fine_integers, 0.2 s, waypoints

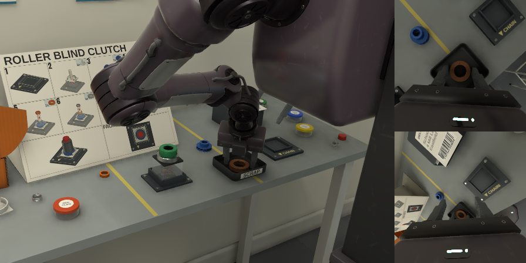R 442 -257 119, 29 23 -93, -67 -64 -37, 70. L 392 -134 25, 28 -31 -91, -74 -67 0, 57. Base. Camera -384 603 594, 72 -55 -42, -58 -81 7
44198,-25748,11945,-25689,11076,-2547,6970,39248,-13427,2499,26615,-11810,5808,5706,0,0,0

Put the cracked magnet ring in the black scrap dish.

44194,-25743,11954,-25687,11074,-2547,6970,39183,-13455,4560,26620,-11791,5819,7006,-4,-12,2
